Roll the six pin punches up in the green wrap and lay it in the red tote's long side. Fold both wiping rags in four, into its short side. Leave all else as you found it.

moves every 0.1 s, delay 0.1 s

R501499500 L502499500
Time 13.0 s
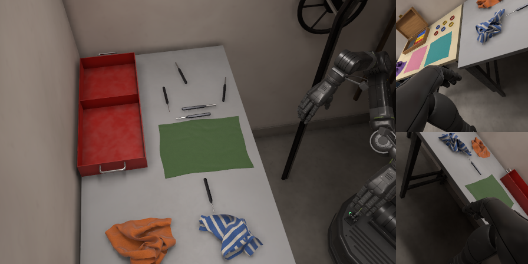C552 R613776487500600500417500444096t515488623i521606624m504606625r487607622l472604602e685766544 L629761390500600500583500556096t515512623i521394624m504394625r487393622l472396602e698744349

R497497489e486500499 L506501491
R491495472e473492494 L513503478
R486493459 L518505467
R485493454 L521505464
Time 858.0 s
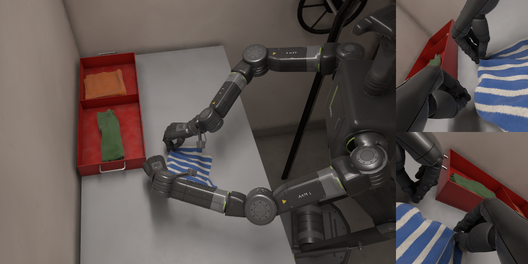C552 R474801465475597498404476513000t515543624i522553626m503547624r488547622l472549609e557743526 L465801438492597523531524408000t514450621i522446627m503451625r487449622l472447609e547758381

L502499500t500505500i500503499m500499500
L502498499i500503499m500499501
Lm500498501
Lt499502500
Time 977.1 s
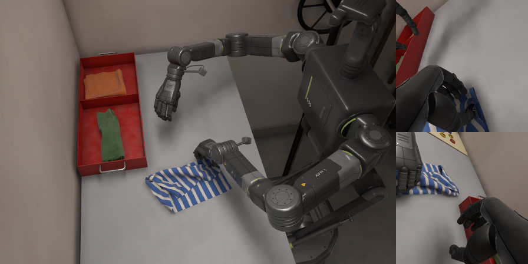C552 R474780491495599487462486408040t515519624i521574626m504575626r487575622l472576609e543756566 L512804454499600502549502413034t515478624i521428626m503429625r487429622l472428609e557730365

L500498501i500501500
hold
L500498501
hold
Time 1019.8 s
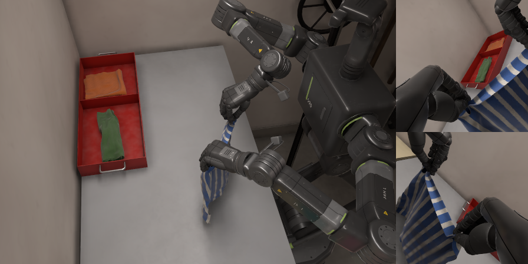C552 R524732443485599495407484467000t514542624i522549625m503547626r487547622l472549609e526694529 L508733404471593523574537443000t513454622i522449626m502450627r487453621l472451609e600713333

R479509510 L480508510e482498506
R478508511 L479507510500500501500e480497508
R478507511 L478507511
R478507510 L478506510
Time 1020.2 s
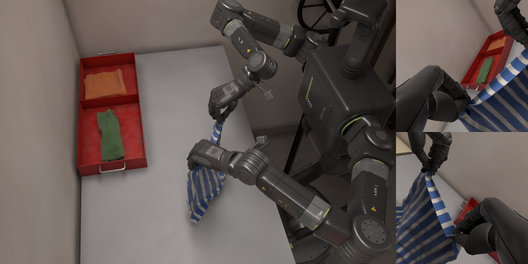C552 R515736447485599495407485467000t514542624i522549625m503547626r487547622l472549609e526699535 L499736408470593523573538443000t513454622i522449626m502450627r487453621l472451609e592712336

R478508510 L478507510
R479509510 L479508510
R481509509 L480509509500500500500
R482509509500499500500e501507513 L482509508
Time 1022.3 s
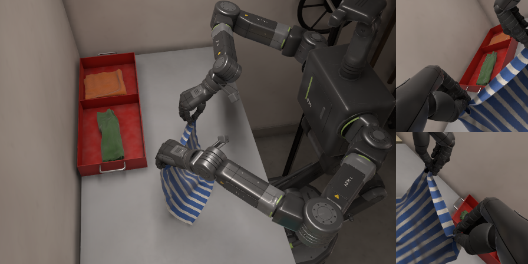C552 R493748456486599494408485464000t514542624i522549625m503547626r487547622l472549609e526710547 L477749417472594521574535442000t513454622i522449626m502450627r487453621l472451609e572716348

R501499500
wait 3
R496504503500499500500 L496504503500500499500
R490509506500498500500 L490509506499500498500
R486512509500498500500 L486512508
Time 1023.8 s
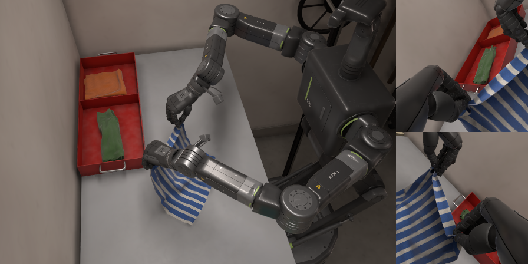C552 R481760462488599494411486457000t514542624i522549625m503547626r487547622l472549609e528717554 L464760423477596518576529442000t513454622i522449626m502451627r487453621l472451609e559720361

R488511507501498499500 L487511507499500499500
R488511507501497499500 L487510507498500499500
R487511506 L488511507498500499500
R487512507500498500500 L487510507499500499500
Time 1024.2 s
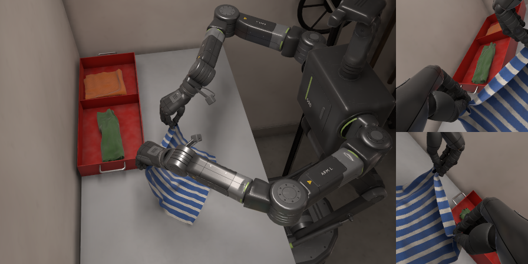C552 R475765465489599494412488453000t514542623i522549625m503547626r487547622l472549609e528720555 L459765426479597516576526441000t513454622i522449626m502451627r487453621l472451609e555723368

R488510507500498500500 L488510507499500499500
R493506504 L493506504
hold
L501499499
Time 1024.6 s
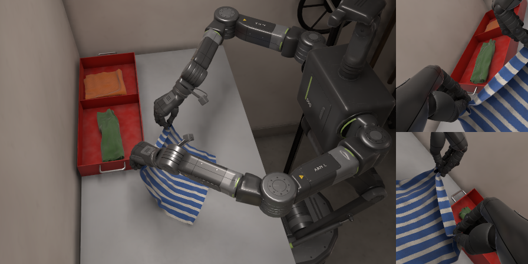C552 R471769468490599494413488452000t514542623i522549625m503547626r487547622l472549609e528722555 L454769429481597515576524440000t513454622i522449626m502451627r487453621l472451609e552725372

R502498499
hold
hold
hold
hold
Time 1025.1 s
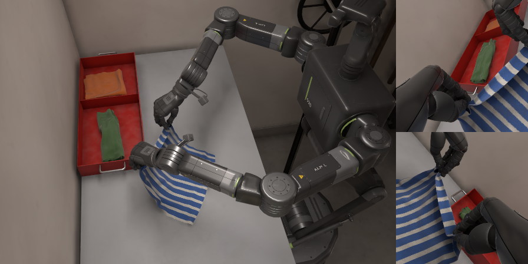C552 R471769467490599494413488452000t514542623i522549625m503547626r487547622l472549609e528722555 L454769429480597515576525440000t513453622i522450626m502451627r487453621l472451609e552725373

hold
hold
hold
R501499500500499500500
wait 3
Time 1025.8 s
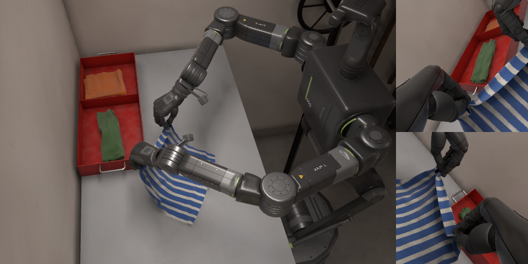C552 R471769467490599494414488451000t514542623i522549625m503547626r487547622l472549609e528722555 L454769429480597515576525440000t513453622i522450626m502451627r487453621l472451609e552725373

R510501497500499500500 L509501497500500499500
R518504495500498500500 L517504495499500499500
R523506493501497500500 L522506493499499499500
R523506493501496500500 L522506494499500499500
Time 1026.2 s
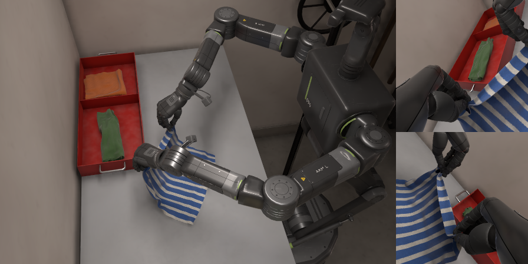C552 R476770466490599494415488449000t514542623i522549625m503547626r487547622l472549609e529723556 L459771427481597514577523440000t513453622i522450626m502451627r487453621l472451609e555725368

R523507492501496499500 L521507493499500498500e509496486
R521508493500497499500 L520508494499500498500e509496487
R521509493500497499500e499501499 L519508494499500498500e508497489
R521509494501496499500 L518509495499500498500
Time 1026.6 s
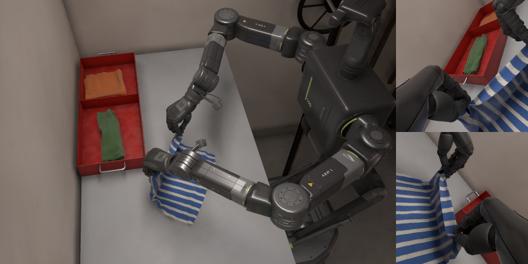C552 R485774463491599494417489445000t514542623i522549625m503547626r487547622l472549609e529724556 L467774424484598512577521440000t513453622i522450626m502451627r487453621l472451609e559723362

R521509493501495499500 L518510494498500498500
R520511493501496499500 L517510495498500498500
R520512493500496499500 L517511495498500497500
R519512494500496500500 L516511495
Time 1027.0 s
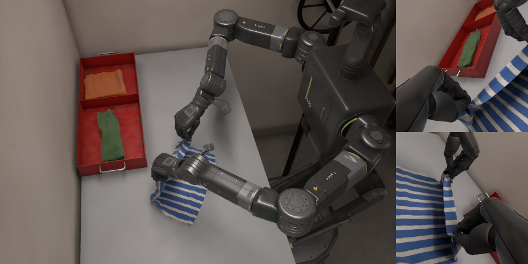C552 R492778460493600494420491440000t514542623i522549625m503547626r487547622l472549609e528726555 L474779422486599510578517440000t513453622i522450626m502451627r487453621l472451609e562723358

R519512494500496500500 L516512495499500498500
R518512494501496500500 L515512495498500498500
R516512494501497499500 L514513496498500497500
R514512495501497499500 L512512496
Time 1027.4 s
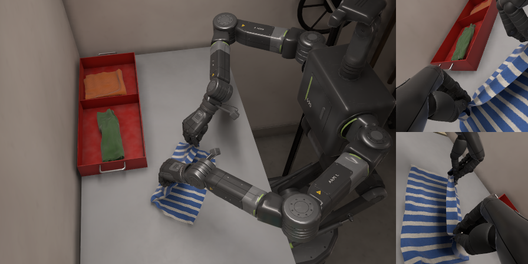C552 R499784457494600495423492436000t514542623i522549625m503547626r487547622l472549609e528729554 L480784420489599508578513439000t513453622i522450626m502451627r487453621l472451609e564724355

R514512495500497499500 L512512497499500498500
R513512495500497499500 L511512496498500498500e503499497
R513512495501498499500 L511512497498500498500
R513512496501498499500e498504494 L511511497498500498500
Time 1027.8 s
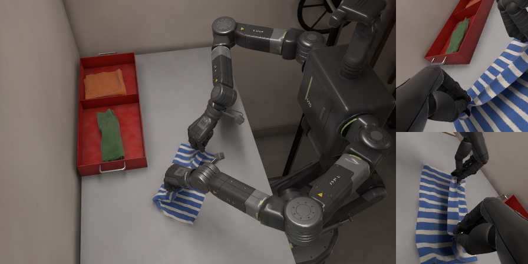C552 R504789455495600495426494433000t514542623i522549625m503547626r487547622l472549609e527733553 L484789418492600506579510439000t513453622i522450626m502451627r487453621l472451609e566724353

R513512496501498499500 L511512497
R512512496501497500500 L510512497499500498500
R508507497 L507508498
R504502499
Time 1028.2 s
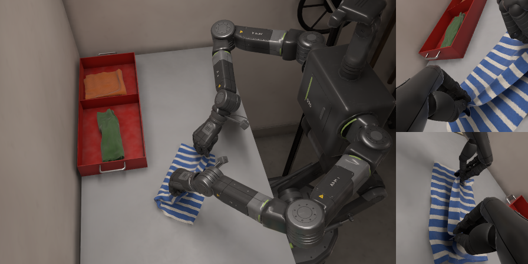C552 R508794453496600497428495431000t514542623i522549625m503547626r487547622l472549609e527735551 L488794417495600505579507439000t513453622i522450626m502451627r487453621l472451609e567726352

Rt507537478
R501499501
hold
R503500501 L502499501
R506502501500498499500 L504501501499500500500
R508504501500497499500 L507503502
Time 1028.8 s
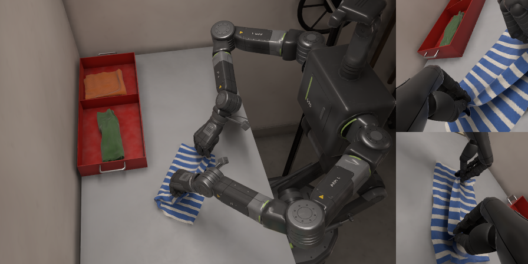C552 R509794453496600497428495431000t514542623i522549625m503547626r487547622l472549609e527735551 L488794417495600505579507439000t513453622i522450626m502451627r487453621l472451609e567726352

R509504501501497499500 L508504502499500499500
R509505500501497500500 L507505502
R507506500 L505506501
R506508500500498500500 L505508501499500499500
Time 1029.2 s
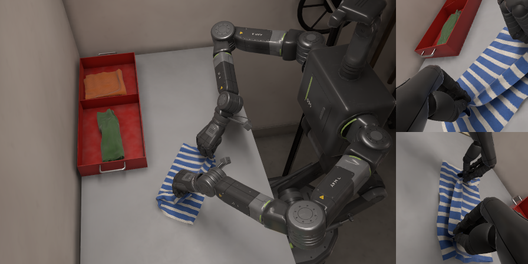C552 R512796453497600497431496428000t514542623i522549625m503547626r487547622l472549609e527736551 L490797417496600503579506439000t513453622i522450626m502451627r487453621l472451609e568727351

R504508500 L504508501
R503509500 L503509501
R502509500500499500500 L502509500
R502509500 L502509500
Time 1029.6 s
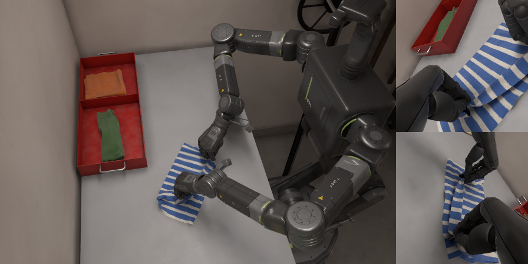C552 R513800453498600497432496427000t514542623i522549625m503547626r487547622l472549609e527739551 L491800417496600503579504439000t513453622i522450626m502451627r487453621l472451609e567728352

R502508500 L501508500
R502507500 L501506500499500499500
L501503500
hold
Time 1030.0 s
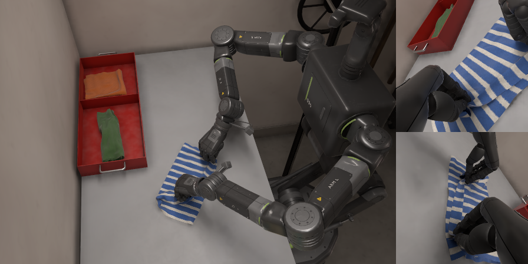C552 R514804453498600497432496427000t514542623i522549625m503547626r487547622l472549609e528741550 L492804417497600502579503439000t513453622i522450626m502451627r487453621l472451609e567730352

hold
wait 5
R502500501i497479489m502488493 L502499499t507469481
R503500502t505527486i498489495m501496496r500506501l499505501 L503499499t506479488i497516492m502507494r500494501l499495501
R503500503t502503497i500507500m500511499r499514501l497515501 L503500499t503502499i500497499m500489500r499483502l498488501
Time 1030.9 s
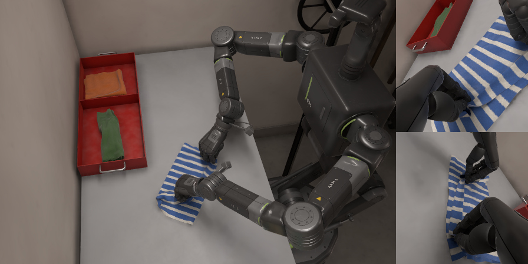C552 R514804453498600497432496427000t514542623i521549625m504548626r487548622l472550610e528741551 L492804417497600502579503439000t513453622i523449626m502450627r487453621l472450609e567730352

R503500504t501481501i500518500m500522500r499523501l500525500 L503499499t502522503i499482500m500482499r499478502l500476501
R503500503t501475501i500521500m501526501r500521500l500519500 L503499498t501527503i497479499m501478500r500481500l501481500
R504499503t501475502i499521499m501518500r501513499l501511499 L504499498t502528503i497480499m502485499
R504498503t500489501i500511500m501507500r501507499l501506499e500496502 L504499499t500511501i499491500m501494500r501495499l501495499
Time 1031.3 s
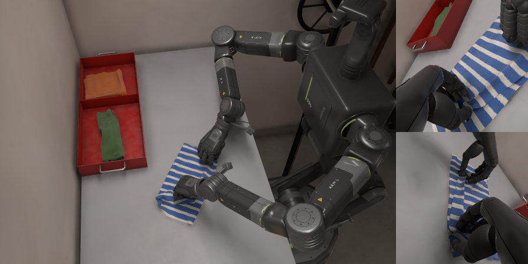C552 R515804455498600497432496427036t515521624i521571625m504574626r487571622l471573610e528741552 L493804416497600502579503439033t515477624i521429625m503428626r487430622l472428610e568730351

R503499503t500498500i500504500 L504499499t500502500i500498500m501500499
R502499503i500499500m500499500 L503499499m500501500
R503499503i500499500 L503499498t500498500i500502500
R504499503 L503499499
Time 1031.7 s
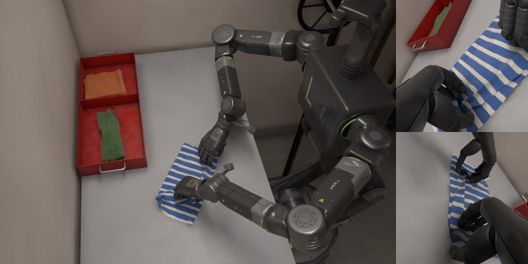C552 R516804456498600497432496427040t515519624i521574625m504574626r487574622l472577609e529740553 L494804415497600502579503439036t515479624i521427625m504428625r487428622l472426610e569730350

L503499499
R502499502 L503499499e501497499
Le500497500
R501499501
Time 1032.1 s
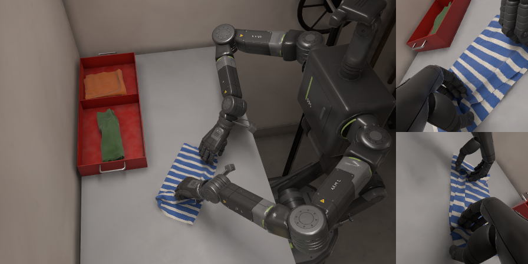C552 R517804456498600497432496427040t515519624i521574625m504574625r487574622l472577609e529740553 L495804415497600502579503439035t515478624i521428625m504428625r487428622l472426610e569729350

hold
hold
R501499500
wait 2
R503499503 L501495500
R506499506 L501492500
R507499508 L501490500
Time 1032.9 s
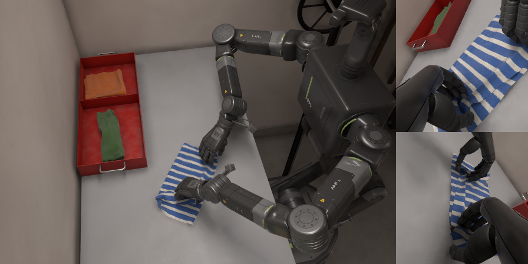C552 R517804457498600497432496427040t515519624i521574625m504574625r487574622l472577609e530740554 L495803415497600502579503439035t515478624i521428625m504428625r487428622l472426610e570728350

R507499507 L501490501
R507499507 L501490501
R507499507 L501491500
R507499507 L502491500
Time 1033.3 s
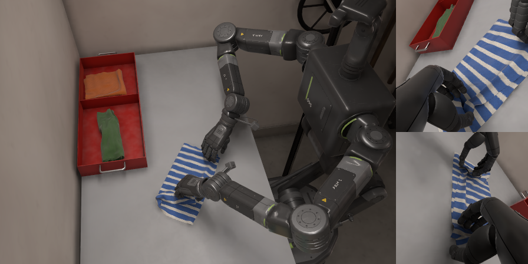C552 R520804460497600497432496427040t515519624i521574625m504574625r487574622l472577609e531741557 L495800415497600502579503439035t515478624i521428625m504428625r487428622l472426610e570727349

R507500507 L502491500
R507500507 L501491500
R507499507 L501491499
R507498507 L501490500
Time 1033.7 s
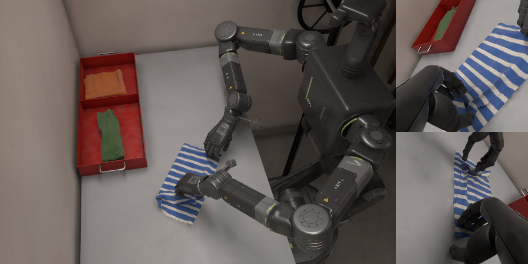C552 R522804462498600497432496427040t515519624i521574625m504574625r487575622l472577609e532741560 L495797415497600502579503439035t515478624i521428625m504428625r487428622l472426610e571725349

R506499507 L502491500
R506499507 L502491500
R506497507 L502490500
R507494506 L504488500500497500500
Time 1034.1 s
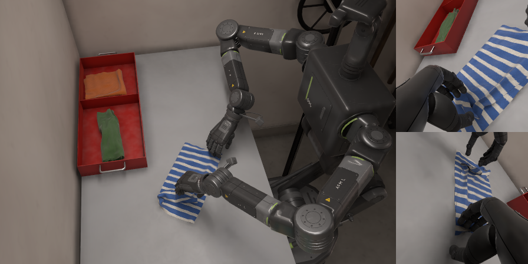C552 R525804465498600497432496427040t515519624i521574625m504574625r487575622l472577609e534741562 L495793414497600502579503439035t515478624i521428625m504428625r487428622l472426610e572724348

R506491506 L506487500500495501500e504490497
R505490505 L507487500500494501500
R504490504 L507488501500495500500
R503493503 L505492501500496500500
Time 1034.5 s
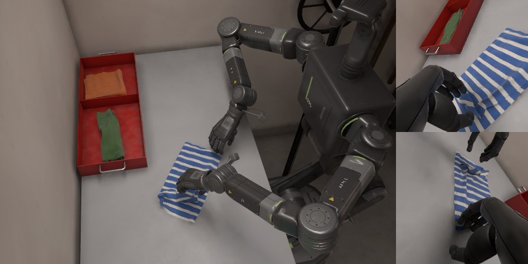C552 R527801467497600497432496427040t515519624i521574625m504574625r487575622l472577609e535739564 L497789414496600502583504444035t515478624i521428625m504428625r487428622l472426610e573720347

hold
L501499500
hold
hold
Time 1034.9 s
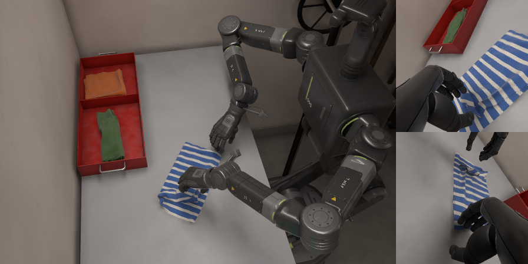C552 R527800468498600497432496427040t515519624i521574625m504574625r487575622l472577609e535739565 L498787414496600502584504446035t515478624i521428625m504428625r487428622l472426610e574720346

R494494508500497500500 L506498510500494499500
R486488515500494500500e509480518 L511497520500487499500
R482485520499492500500 L513495527500484500500
R482485520499492500500 L512495527500483501500
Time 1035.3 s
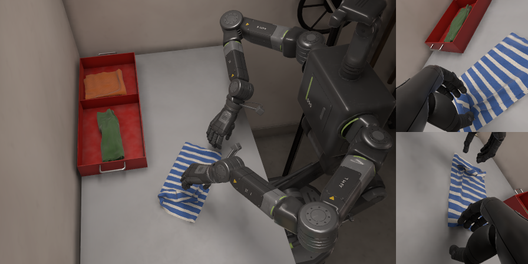C552 R523796472498600497437496422040t515519624i521574625m504574625r487575622l472577609e538733571 L501787420497600501591503459035t515478624i521428625m504428625r487428622l472426610e571720348

R481486519499493500500 L511496527500483500500
R480487518500493501500 L512498526500482500500e481501517
R480489517500493501500 L511498526500482500500e478500522
R479490516499493500500 L511499526500483500500
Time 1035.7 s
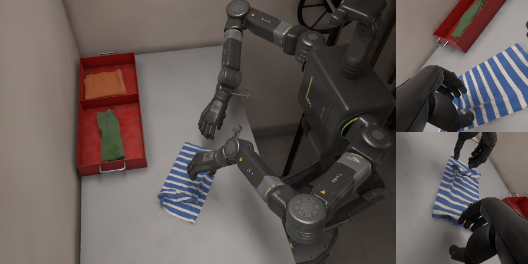C552 R515792480497600496446495416040t515519624i521574625m504574625r487575622l472577609e544727578 L506786431496600500598504482035t515478624i521428625m504428625r487428622l472426610e564721355

R479491514499492500500 L510500525500483500500
R478493513500492500500 L509501524500483500500
R477495512500492500500 L509501524500483500500
R476496511500492500500 L508502524500483500500
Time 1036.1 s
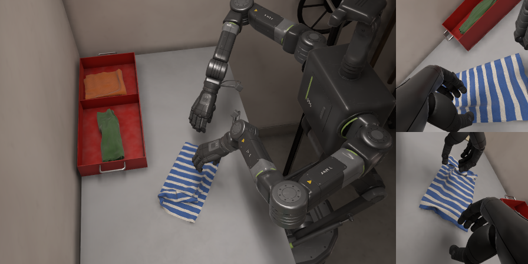C552 R505789486498600495455495411040t515519624i521574625m504574625r487575622l472577609e546724580 L509786441496600500600504506035t515478624i521428625m504428625r487428622l472426610e555723367

R475497510500492501500 L508503524500483500500
R475498509500492501500 L507504524500483500500e481505537
R475499509500492500500 L507504524500483500500
R475499509500492500500e493502493 L507504524500483500500
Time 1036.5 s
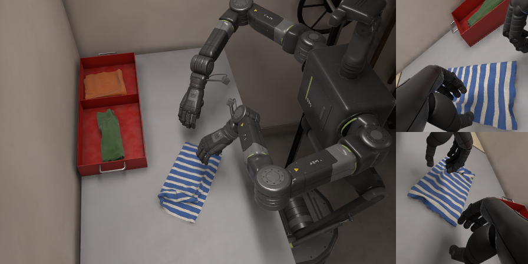C552 R495789491499600495465495406040t515519624i521574625m504574625r487575622l472577609e545724578 L512788451496600499595504530035t515478624i521428625m504428625r487428622l472426610e548726381

R475499509500492501500e491502490 L507504524500483500500
R476498508500492501500 L507504522500485500500
R485498504 L505502514500490500500
hold
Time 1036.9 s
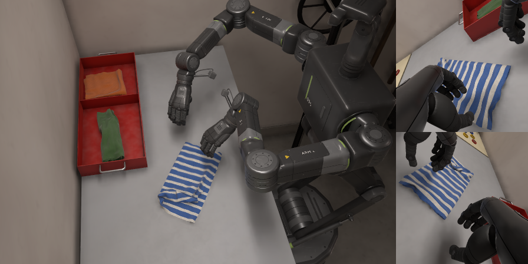C552 R485789494499600494475494403040t515519624i521574625m504574625r487575622l472577609e542726575 L514790460497600498587503548035t515478624i521428625m504428625r487428622l472426610e544730395

hold
R502498499
hold
hold
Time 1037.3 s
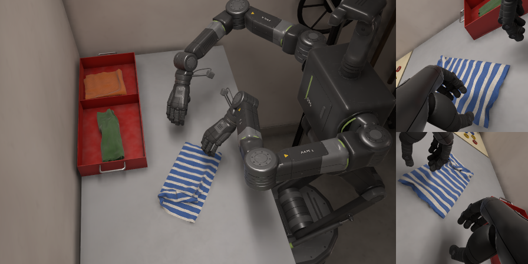C552 R485789494499600494475494403040t515519624i521574625m504574625r487575622l472577609e542726575 L514790460497600498587503549035t515478624i521428625m504428625r487428622l472426610e544730395

L500506500500497500500
L500513499500493500500
L500517498500491500500
L499517497500491500500
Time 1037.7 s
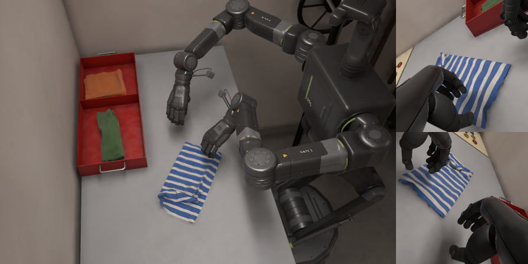C552 R485789494499600494475494403040t515519624i521574625m504574625r487575622l472577609e542726575 L514794460497600498583503555035t515478624i521428625m504428625r487428622l472426610e544733397

L499516498500492501500
L500515498500493501500
L501512499500496500500
L501509499
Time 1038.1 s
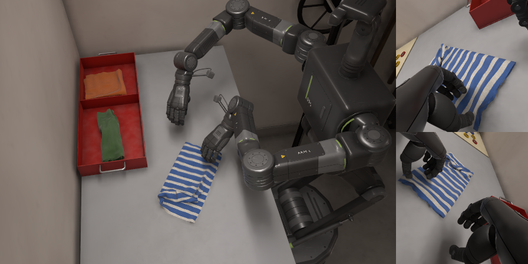C552 R485789494499600494475494403040t515519624i521574625m504574625r487575622l472577609e542726575 L513801459497600498578504563035t515478624i521428625m504428625r487428622l472426610e545738399

L501507499
L501508499
L501509499e499502503
L501508499
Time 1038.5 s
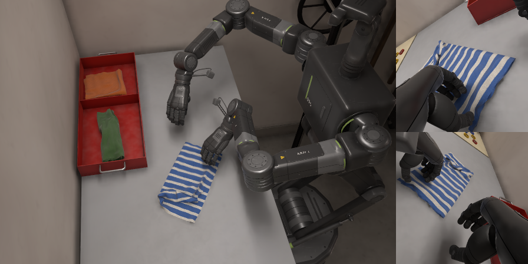C552 R485789494499600494475494403040t515519624i521574625m504574625r487575622l472577609e542726575 L513805459497600498578503563035t515478624i521428625m504428625r487428622l472426610e545740400

hold
L501501499
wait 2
Lt501498500i500502500m500503500r500504500l500502500
Lt501496500i500504500m500505500r500506500l500504500
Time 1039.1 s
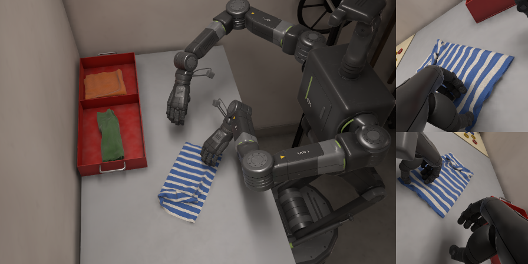C552 R485789494499600494475494403040t515519624i521574625m504574625r487575622l472577609e542726575 L513805459497600498578503563035t514478624i521428625m504428625r487428622l472426610e545740400

L500501498i500504500m500505500r500506500l500505500
Lt500496500i500504500m500505500r500506499l500505500
L500501497t500496500i500504500m500505500r500506500l500506500
L500501497t500496500i500504500m500505500r500506500l500506500
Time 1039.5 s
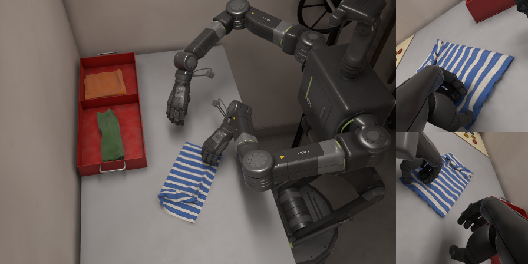C552 R485789494499600494475494403040t515519624i521574625m504574625r487575622l472577609e542726575 L513805459498600498578503563027t515475624i521433625m504434625r487435622l472431610e545740400

Lt500496500i500504500m500505500r500505500l500506500
L500501498t500495500i500505500m500505500r500506500l500506500
L499501498t500495500i500505500m500506500r500506500l501506500
Lt500495500i500505500m500506500r500506500l501506500
